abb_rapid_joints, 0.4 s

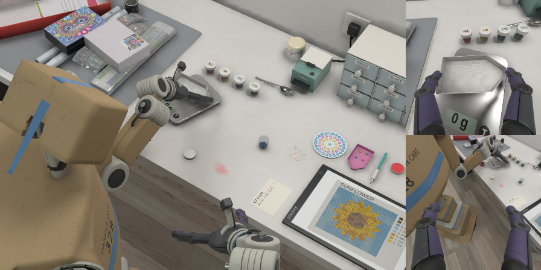R joints 92 40 -56 111 -73 38 167, 316 -79 312, -25 74 -63, 97 24 -9, 126, tips 0 -74 146, 0 74 147. L joints 13 -9 35 118 42 -65 47, 386 561 46, 54 53 -66, 70 -72 0, 125, tips 0 71 147, 0 -70 147. Torso joints 415. Camera 151 -802 1501, 13 62 -77, 98 -19 1
T_ROB_R: MoveAbsJ [91.8,40.2,-56.2,110.6,-73.5,38.1,167.0], vmax, fine, tool0;
T_ROB_R: g_MoveTo 126.1;
T_ROB_R: Set_thumb [0.0,-74.4,146.1];
T_ROB_R: Set_index [0.0,73.6,146.7];
T_ROB_L: MoveAbsJ [13.5,-8.9,35.0,118.0,42.3,-65.0,46.9], vmax, fine, tool0;
T_ROB_L: g_MoveTo 124.6;
T_ROB_L: Set_thumb [0.0,71.0,146.7];
T_ROB_L: Set_index [0.0,-70.2,146.5];
Set_torso [415.1];

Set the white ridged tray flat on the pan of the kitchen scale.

T_ROB_R: MoveAbsJ [91.8,40.2,-56.2,110.5,-73.5,38.1,166.9], vmax, fine, tool0;
T_ROB_L: MoveAbsJ [12.5,-11.7,39.1,116.7,31.6,-61.8,53.1], vmax, fine, tool0;
T_ROB_L: g_MoveTo 109.8;
T_ROB_L: Set_thumb [0.0,56.4,150.2];
T_ROB_L: Set_index [0.0,-47.7,151.7];
